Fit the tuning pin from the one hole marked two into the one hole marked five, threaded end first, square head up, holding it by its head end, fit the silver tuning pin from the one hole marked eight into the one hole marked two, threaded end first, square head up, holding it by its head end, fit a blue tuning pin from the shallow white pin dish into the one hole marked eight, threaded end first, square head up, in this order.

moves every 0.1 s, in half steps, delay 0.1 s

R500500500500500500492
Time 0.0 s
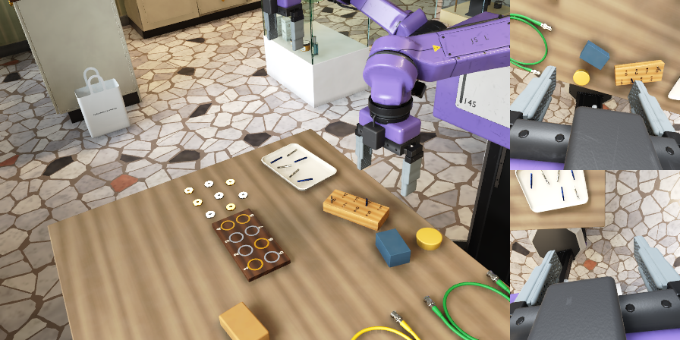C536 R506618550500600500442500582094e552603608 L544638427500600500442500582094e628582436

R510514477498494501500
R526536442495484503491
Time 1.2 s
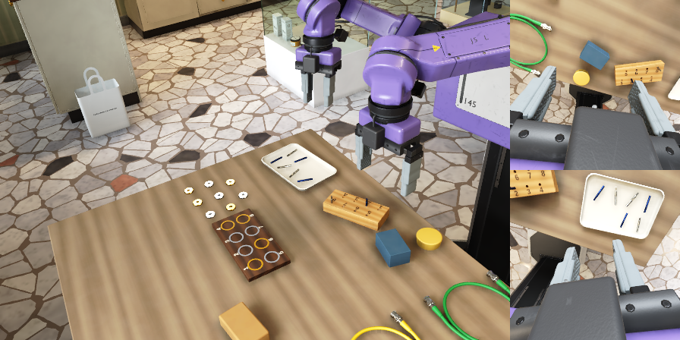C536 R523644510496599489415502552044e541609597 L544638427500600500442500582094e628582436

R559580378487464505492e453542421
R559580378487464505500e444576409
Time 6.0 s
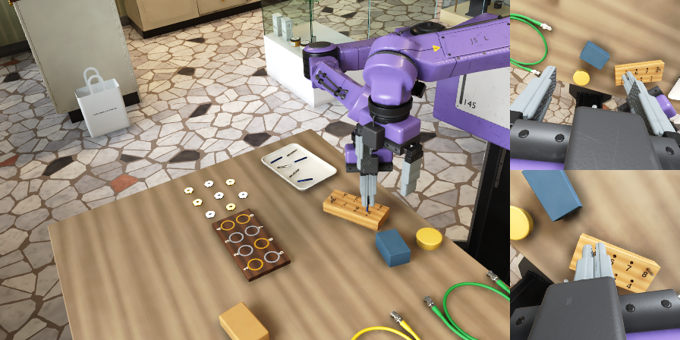C536 R543677457498597475400500508004e528634553 L544638428500600500442500582094e628583437

R500502500
hold
hold
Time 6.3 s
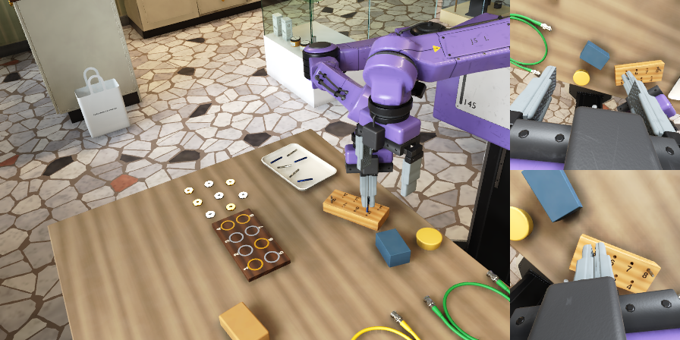C536 R543677457498597475400500508004e528634553 L544638427500600500442500582094e628583437

R500506500
R500510500
R500512500
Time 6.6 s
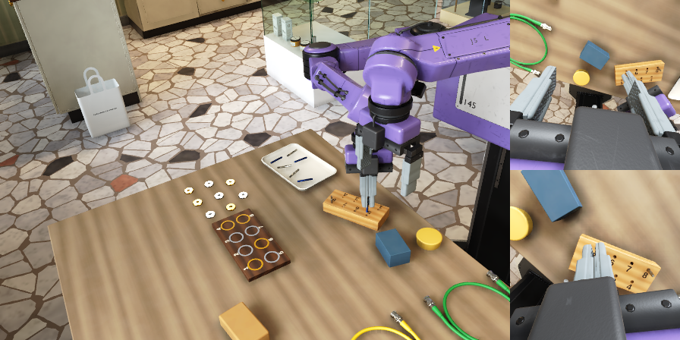C536 R543678457498597474400500508004e528634553 L544638427500600500442500582094e628583437

R500512500
R500512500
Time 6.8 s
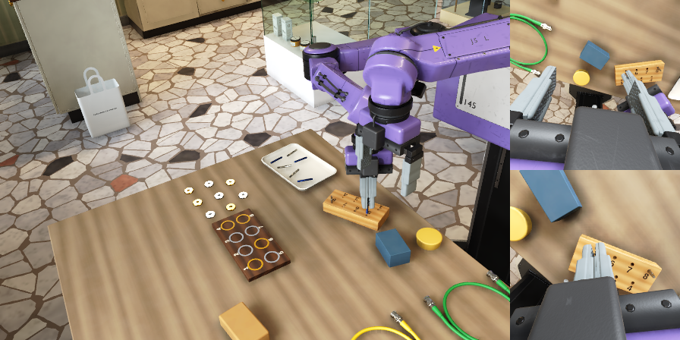C536 R543679457498597475400500508004e528635553 L544638427500600500442500582094e628583437

R500514500
R500518500
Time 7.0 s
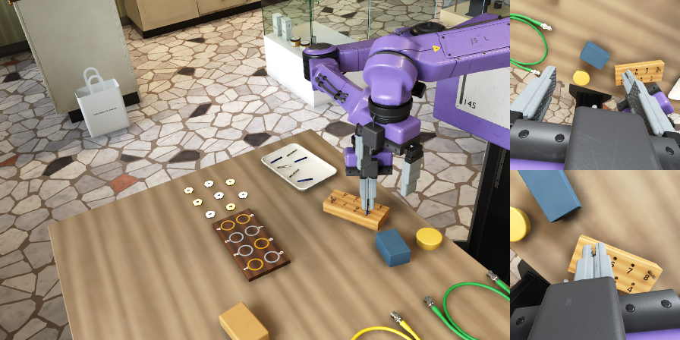C536 R543679457497597474400500508004e528635553 L544638427500600500442500582094e628583437

R501522502
R501526502
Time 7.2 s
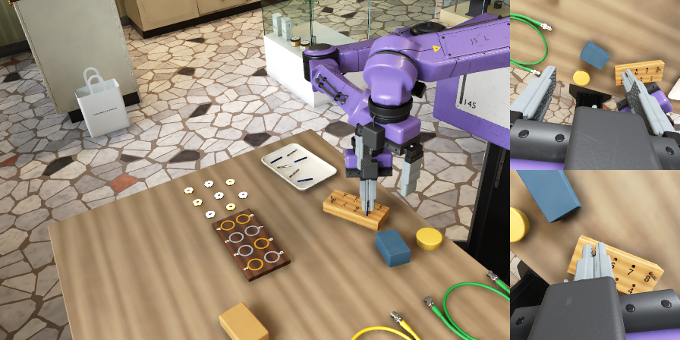C536 R543680457498597474400500508004e528636553 L544638427500600500442500582094e628583437

R500526500
R500520500
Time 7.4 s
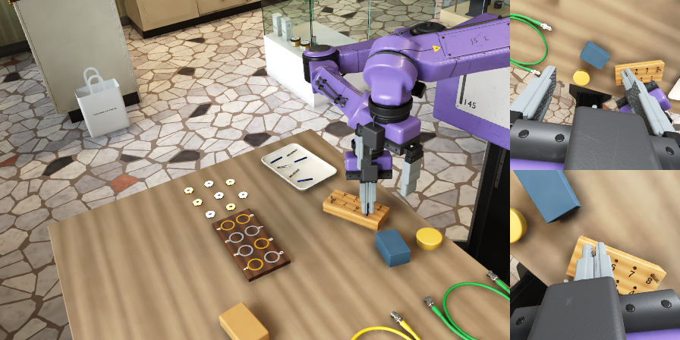C536 R543682457498597475400500508004e528637553 L544638427500600500442500582094e628583437

hold
hold
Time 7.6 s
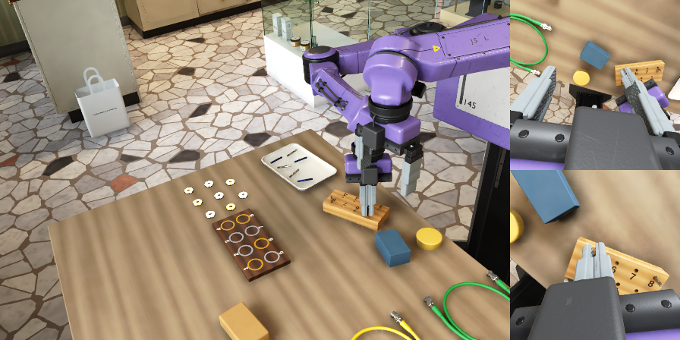C536 R543684457498597475400500508004e528638553 L544638427500600500442500582094e628583437

hold
R500502500500500500514
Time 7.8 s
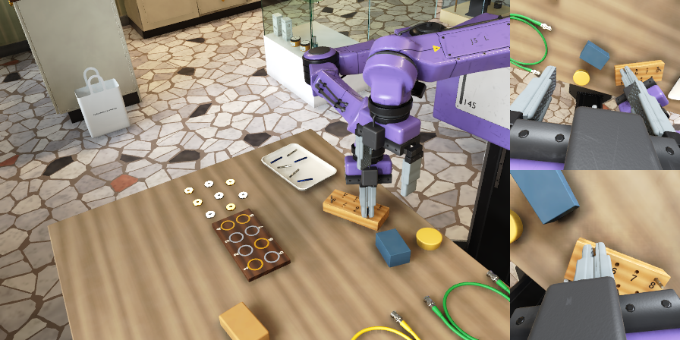C536 R543685457498597474400500508004e528638553 L544638427500600500442500582094e628583437

hold
R500500500
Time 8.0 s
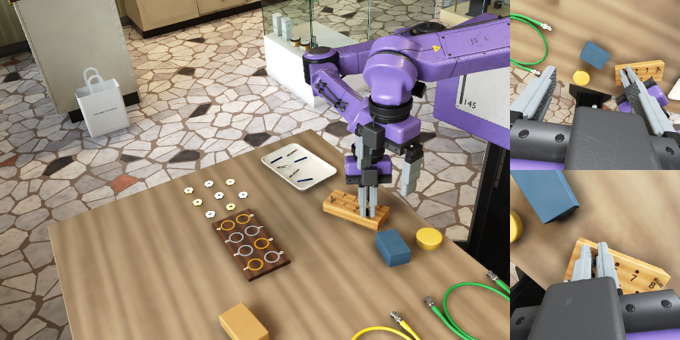C536 R543685457497597474400500508018e528638553 L544638427500600500442500582094e628583437

hold
hold
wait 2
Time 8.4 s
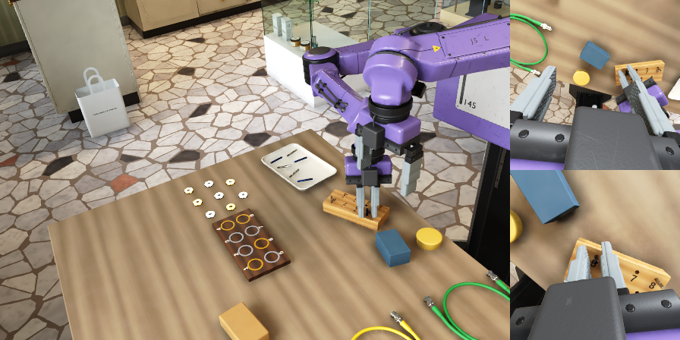C536 R543685457498597474400500508018e528638553 L544638427500600500442500582094e628583437

R500486500
R500470500
R500458500
